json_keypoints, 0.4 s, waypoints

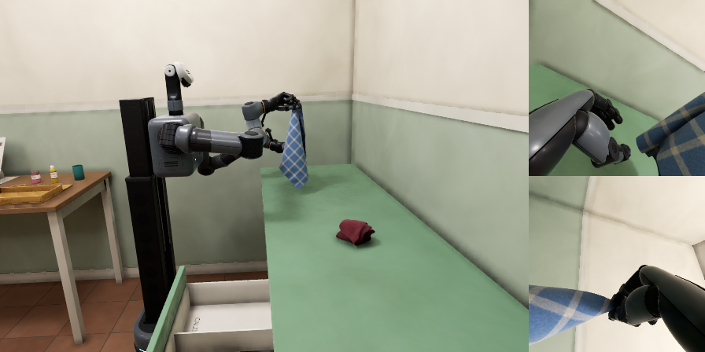R 587 113 1220, 94 -30 -19, 35 74 57, 0, tips 16 41 124, 24 53 126, 6 46 124, -14 43 56. L 583 244 960, 35 -84 -41, -92 -38 -1, 36, tips 17 -21 124, 26 -73 125, 6 -73 125, -13 -40 67. Base. Camera 438 -1534 1338, -1 97 -26, 100 0 -4
{"right": {"points": [474.3, 149.4, 1242.6, 583.2, 106.0, 1214.6, 590.2, 120.9, 1226.1], "thumb": [16.0, 41.3, 124.5], "index": [24.0, 53.0, 125.7], "middle": [5.6, 46.2, 124.0], "ring": [-13.6, 43.1, 56.5]}, "left": {"points": [541.0, 344.4, 1009.4, 557.6, 233.0, 959.6, 608.9, 254.3, 960.1], "thumb": [16.8, -20.9, 123.8], "index": [25.9, -73.0, 124.7], "middle": [5.6, -73.0, 124.9], "ring": [-13.1, -40.0, 66.5]}, "base": [0.0, 0.0, 0.000]}

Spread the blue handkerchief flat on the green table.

{"right": {"points": [474.4, 149.3, 1242.7, 583.2, 106.0, 1214.7, 590.2, 120.8, 1226.2], "thumb": [19.3, 65.8, 114.5], "index": [23.0, 38.0, 119.7], "middle": [5.6, 36.7, 118.9], "ring": [-13.5, 42.8, 56.4]}, "left": {"points": [540.9, 344.4, 1009.4, 557.6, 233.0, 959.6, 608.9, 254.3, 960.1], "thumb": [16.7, -21.0, 123.8], "index": [26.0, -73.0, 124.7], "middle": [5.6, -73.5, 124.8], "ring": [-13.3, -40.2, 66.2]}}
